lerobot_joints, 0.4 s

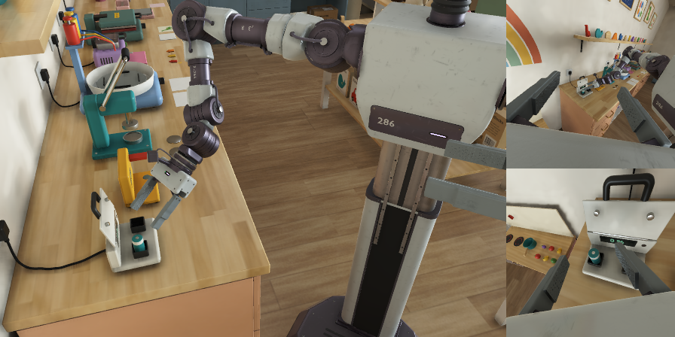R joints 29 94 -90 121 29 -38 -93, 414 -514 1033, 77 -24 -60, -29 -96 0, 81. L joints 59 50 -25 114 -51 39 -103, 451 81 1422, -4 -100 -7, -99 5 -11, 104. Torso joints 892. Camera 922 78 1733, -69 -40 -61, -49 87 0
{"right_j1.pos": 29.0, "right_j2.pos": 93.9, "right_j3.pos": -89.7, "right_j4.pos": 121.3, "right_j5.pos": 29.2, "right_j6.pos": -38.5, "right_j7.pos": -93.1, "right_grip.pos": 78, "left_j1.pos": 59.3, "left_j2.pos": 50.4, "left_j3.pos": -24.9, "left_j4.pos": 113.9, "left_j5.pos": -51.3, "left_j6.pos": 38.7, "left_j7.pos": -103.3, "left_grip.pos": 100, "t1.pos": 892.3}

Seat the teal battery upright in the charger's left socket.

{"right_j1.pos": 37.1, "right_j2.pos": 97.7, "right_j3.pos": -95.1, "right_j4.pos": 125.3, "right_j5.pos": 25.9, "right_j6.pos": -38.9, "right_j7.pos": -92.4, "right_grip.pos": 100, "left_j1.pos": 59.3, "left_j2.pos": 50.4, "left_j3.pos": -24.9, "left_j4.pos": 113.9, "left_j5.pos": -51.4, "left_j6.pos": 38.7, "left_j7.pos": -103.4, "left_grip.pos": 100, "t1.pos": 892.5}
